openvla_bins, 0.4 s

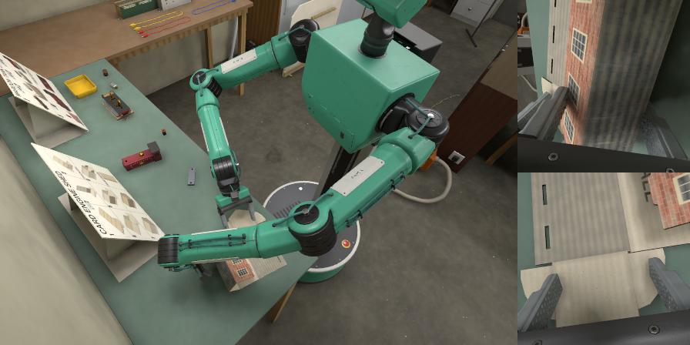R -65 177 1065, 23 91 35, -87 35 -34, 90. L -117 250 963, 53 21 82, -70 66 28, 71. Base. Camera 978, 7 -60 -80

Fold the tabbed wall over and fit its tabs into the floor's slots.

128 128 128 128 128 128 209 140 120 129 134 137 122 193 128 128 128
